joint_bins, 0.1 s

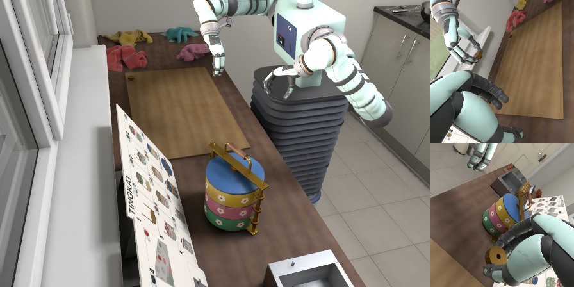R joints 111 0 -55 42 123 -84 -2, 474 244 290, 0 0 -100, -1 100 0, 21, tips 13 22 105, 18 56 105, 3 55 105. L joints -7 69 54 123 147 -114 19, 316 395 276, 6 -6 -100, -70 71 -8, 38, tips 13 -14 104, 18 -65 105, 4 -65 105. Torso joints 222. Base. Camera 776 1221 796, -24 -74 -62, -96 27 5

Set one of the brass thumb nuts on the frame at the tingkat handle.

127 129 128 130 128 128 129 19 128 128 128 128 128 128 128 128 128 128 128 128 129 128 128 129 119 128 128 128 128 128 128 128 128 128 128 128 140 128
